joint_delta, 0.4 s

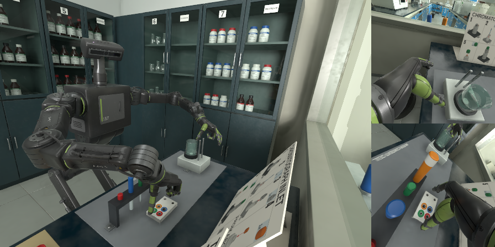R joints 76 40 -69 59 108 -80 -69, 574 -237 894, 0 0 -100, 11 99 0, 96, tips 15 -12 123, 24 102 126, 6 106 125, -10 40 66, -21 39 59. L joints 80 64 -86 103 70 -31 77, 572 204 955, 16 -70 -70, -97 -23 0, 96, tips 15 12 123, 24 -106 124, 6 -106 125, -10 -40 66, -21 -39 60. Torso joints 372. Base. Camera 833 -660 1310, -40 87 -29, 90 44 7

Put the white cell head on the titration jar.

R473496503490494518479500t500500500i500504498m500500500r500500500l500500499 Lt500500500i500500500m500500500r500500500l500500501 B500500500
